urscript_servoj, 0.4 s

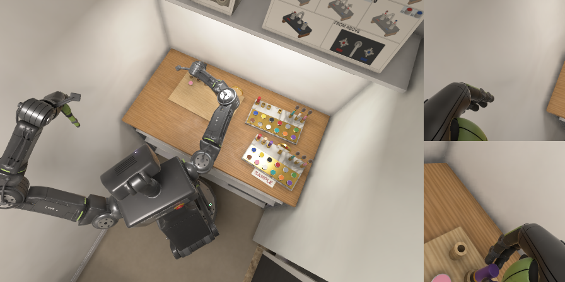R joints 97 54 -116 68 67 -50 64, 619 -478 79, 1 0 -100, 82 -57 1, 17, tips 15 31 124, 24 63 125, 6 64 125, -10 40 66, -22 39 59. L joints -34 147 91 88 106 -101 57, 401 128 535, 0 0 -100, -100 0 0, 96, tips 15 12 123, 21 -106 124, 4 -106 125, -13 -107 122, -28 -104 102. Torso joints 447. Base. Camera -180 -152 1304, 28 -15 -95, -48 -88 0
servoj([1.6886, 0.9368, -2.0296, 1.1800, 1.1742, -0.8701, 1.1116]) # right
rq_move(211) # right
set_thumb([0.015, 0.031, 0.124]) # right
set_index([0.024, 0.063, 0.125]) # right
set_middle([0.006, 0.064, 0.125]) # right
set_ring([-0.010, 0.040, 0.066]) # right
set_little([-0.022, 0.039, 0.059]) # right
servoj([-0.5922, 2.5667, 1.5876, 1.5356, 1.8492, -1.7688, 0.9923]) # left
rq_move(0) # left
set_thumb([0.015, 0.012, 0.123]) # left
set_index([0.021, -0.106, 0.124]) # left
set_middle([0.004, -0.106, 0.125]) # left
set_ring([-0.013, -0.107, 0.122]) # left
set_little([-0.028, -0.104, 0.102]) # left
set_torso([0.447])
set_base([0.000, 0.000, 0.0000])

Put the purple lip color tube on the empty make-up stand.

servoj([1.6883, 0.9363, -2.0295, 1.1790, 1.1750, -0.8698, 1.1108]) # right
rq_move(255) # right
set_thumb([0.016, 0.036, 0.122]) # right
set_index([0.024, 0.062, 0.125]) # right
set_middle([0.006, 0.063, 0.124]) # right
set_ring([-0.010, 0.040, 0.065]) # right
set_little([-0.021, 0.039, 0.059]) # right
set_base([0.000, 0.000, -0.0002])
